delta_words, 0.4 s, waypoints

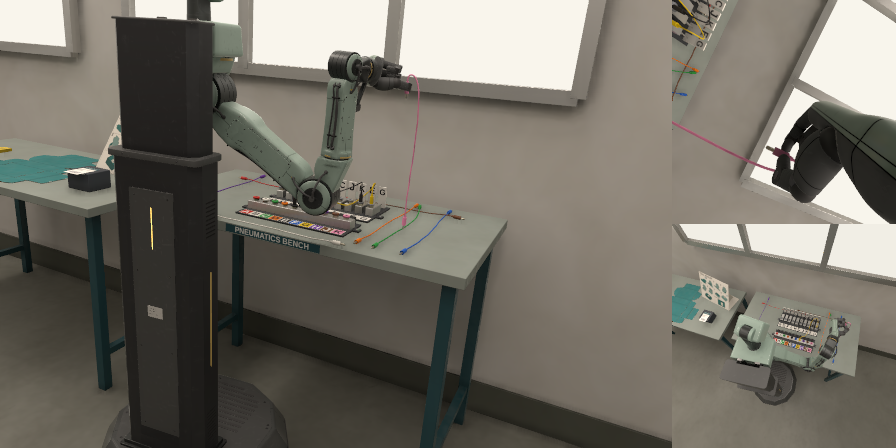R 215 83 1569, 96 17 23, -22 -8 97, 0, tips 23 42 128, 25 66 131, 8 54 75, -13 52 67. Base. Camera 1400, 2 31 95, 100 -7 0

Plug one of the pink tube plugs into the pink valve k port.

R left 1 up 1 near 4 open 1t500506497i501492496m500500500r500500500 B426500500
